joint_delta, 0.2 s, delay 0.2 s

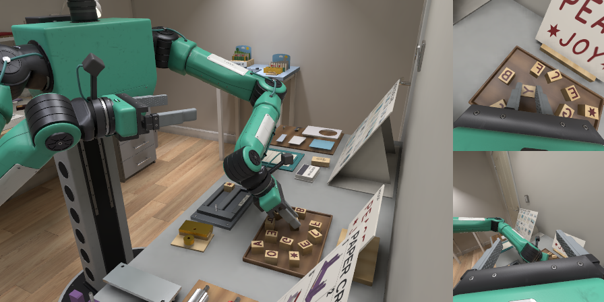R joints 34 42 -18 120 -76 51 -31, 545 -127 376, 28 96 -7, 96 -28 0, 110. L joints 68 22 -92 89 -148 93 110, 674 127 32, 49 40 -78, 63 -78 0, 27. Torso joints 671. Base. Camera 1024 -542 562, -59 69 -41, 77 64 -3

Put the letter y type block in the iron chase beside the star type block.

L508503505510507510496473 B500500500
